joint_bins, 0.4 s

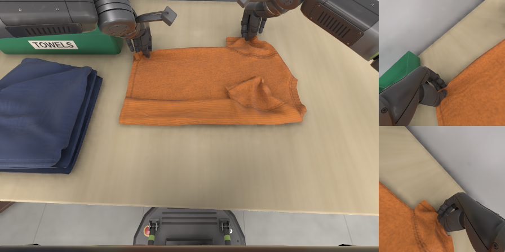R joints 89 37 -77 79 62 -65 33, 662 -186 15, -5 -1 -100, 98 20 -5, 0, tips 16 46 121, 21 59 125, 3 56 124, -13 52 122, -28 54 109. L joints 111 34 -110 99 61 -63 78, 592 130 15, -3 0 -100, -100 -3 3, 0, tips 17 -43 122, 21 -58 125, 4 -56 125, -13 -52 122, -28 -54 109. Torso joints 174. Base. Head 0 54. Camera 150 0 432, 43 0 -90, 0 -100 0

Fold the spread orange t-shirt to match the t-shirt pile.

132 128 131 126 132 124 123 0 128 128 128 128 127 128 128 128 128 128 128 128 128 128 128 129 129 129 129 129 127 127 0 128 128 128 128 128 128 128 128 128 128 128 128 128 129 128 128 128 128 128 128 128
